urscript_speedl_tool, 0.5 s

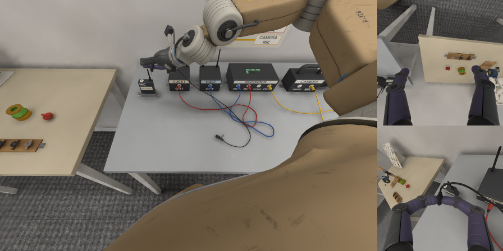R -133 329 462, -67 58 47, 74 47 47, 5, tips 0 -11 130, 0 10 130. L -558 326 64, -8 87 49, -99 0 -16, 126, tips 0 75 146, 0 -74 147. Base. Head -29 57. Camera 524, 0 84 54, 100 0 0

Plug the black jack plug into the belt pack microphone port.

speedl(in_tool([0.042, -0.032, 0.100, 0.28, 0.08, -0.90]), a=5) # right
rq_move(255) # right
set_thumb([0.000, 0.002, 0.000]) # right
set_index([0.000, -0.002, -0.001]) # right
speedl(in_tool([0.000, 0.000, 0.000, 0.00, 0.00, 0.00]), a=5) # left
rq_move(0) # left
set_thumb([0.000, 0.000, 0.000]) # left
set_index([0.000, 0.000, 0.000]) # left
set_base([0.000, 0.000, 0.000])
set_head([0.00, 0.00])
